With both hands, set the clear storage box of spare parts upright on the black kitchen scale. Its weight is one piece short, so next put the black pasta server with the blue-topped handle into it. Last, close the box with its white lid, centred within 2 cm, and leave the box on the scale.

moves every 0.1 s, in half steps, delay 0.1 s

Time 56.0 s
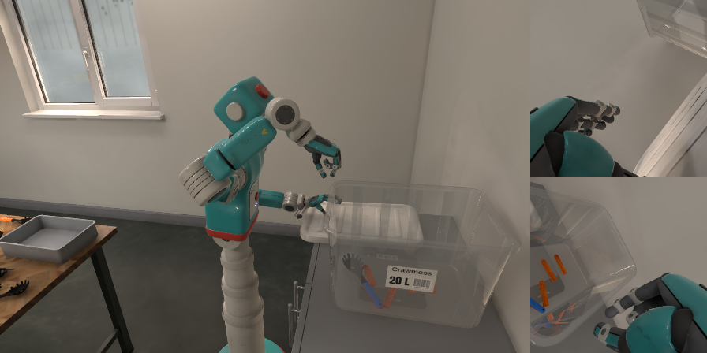C525 R530574409509600500600491501001t510523582i510539583m504529549r494526544l486526539e466571403 L554658517581551471452586517063t510511580i514431582m502430583r491430580l482433568e468647543

L493468503t501512493
L492464505t500497502
L478470513499502497500t499489506
L462480524499504495500t499488506
L442490538497506493500
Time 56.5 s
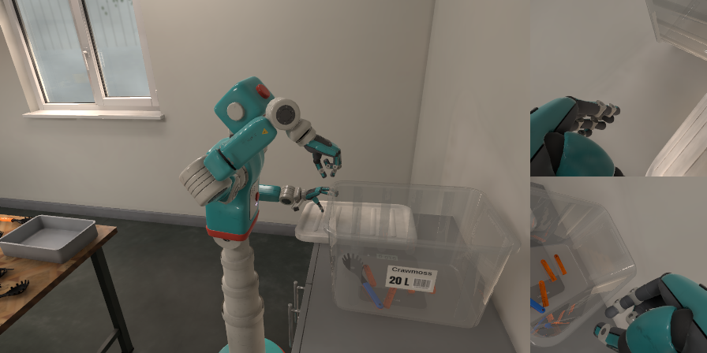C525 R530574409509600500600491501001t510523582i510539583m504529549r494526544l486526539e466571403 L551651519582550471453587517063t510516578i514431582m502430583r491430580l482433568e465644546

L429496548497508493500
L422498551497510493500
L422500551498510492500
L426504549496510491500t500499500
L430512546495510490500
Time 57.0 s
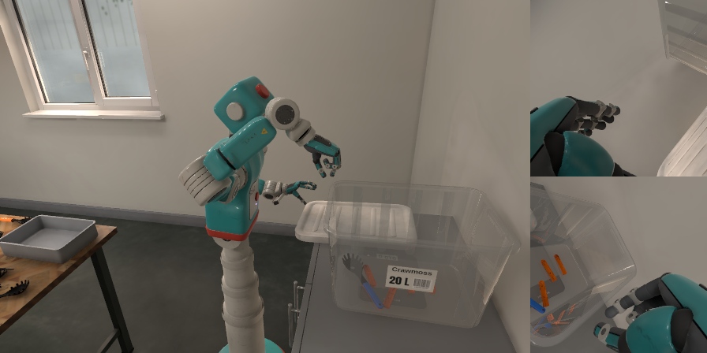C525 R529574410509600500600491501001t510523582i510539583m504529549r494526544l486526539e466571403 L532650531582544463460590518063t510508581i514431582m502430583r491430580l482433568e451632552

L445530541490512485500
L461552533487514478500
L475570527486516473500
L482574522486516473500
L488562516487512478500
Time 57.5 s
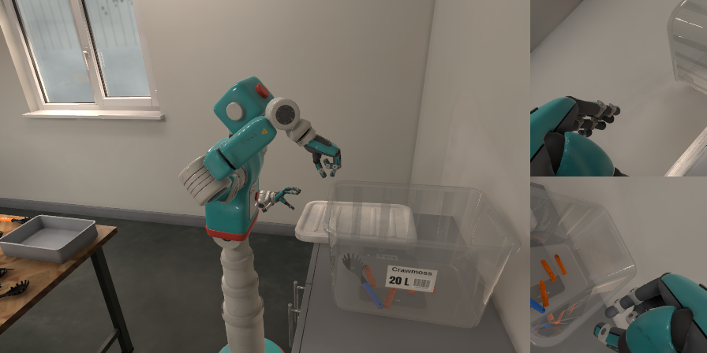C525 R530574410509600500600491501001t510523582i510539583m504529549r494526544l486526539e466571403 L521662540583524449479597513063t510507581i514431582m502430583r491430580l482433568e453633552

L491542511492508486500
L493522508497504493500
hold
hold
hold
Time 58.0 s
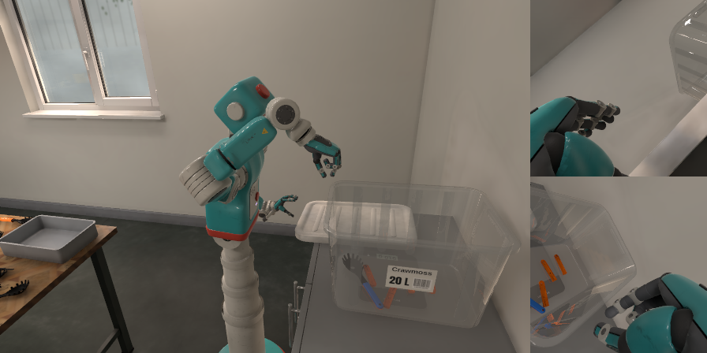C525 R530574410509600500600491501001t510523582i510539583m504529549r494526544l486526539e466571403 L520669542582514444488599508063t510508581i514431582m502430583r491430580l482433568e465642551

hold
L506506501497502498500
L516514500492504498500r500501500
L529520499490506497500
L540520496489508495500t500498501i500502501m500502500r500502500l499500500
L544514494r500502500
